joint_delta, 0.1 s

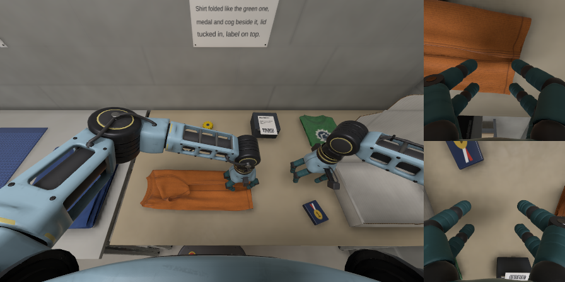R joints 56 82 -78 122 74 -74 -48, 366 -331 125, 0 0 -100, 0 100 0, 58, tips 19 -37 131, 19 37 131, -19 37 131, -19 -37 131. L joints 77 -3 -107 85 -102 69 8, 356 -106 79, 0 -6 -100, 12 -99 6, 43, tips 19 29 131, 19 -29 131, -19 -30 131, -19 29 131. Torso joints 780. Base. Head 0 54. Camera 126 -3 670, 58 0 -81, 0 -100 0

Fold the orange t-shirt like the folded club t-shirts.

R500500500500500500500501t500500500i500500500m500500500r500500500 L477464490443490472432501t500499500i500500500m500500500r500500500
